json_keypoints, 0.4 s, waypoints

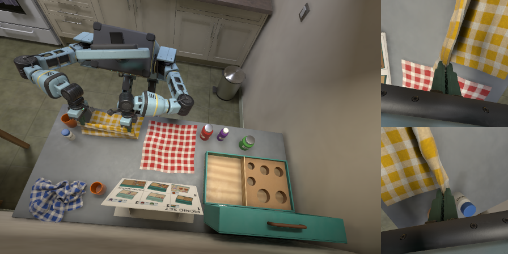R 556 -133 121, 30 -1 -95, 95 -1 30, 2. L 550 123 121, 29 0 -96, -96 1 -29, 2. Base. Camera 957 390 1111, -44 7 -90, -13 98 13
{"right": {"points": [519.8, -132.1, 235.3, 545.5, -132.8, 117.6, 566.4, -133.1, 124.2]}, "left": {"points": [515.4, 122.7, 235.8, 539.8, 122.7, 117.8, 560.7, 122.6, 124.2]}, "base": [0.0, 0.0, 0.000]}

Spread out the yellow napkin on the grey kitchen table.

{"right": {"points": [520.3, -132.3, 235.4, 546.1, -132.9, 117.7, 566.2, -133.2, 124.0]}, "left": {"points": [515.7, 122.6, 235.2, 540.3, 122.6, 117.2, 560.9, 122.5, 123.5]}, "base": [0.0, 0.1, 0.000]}
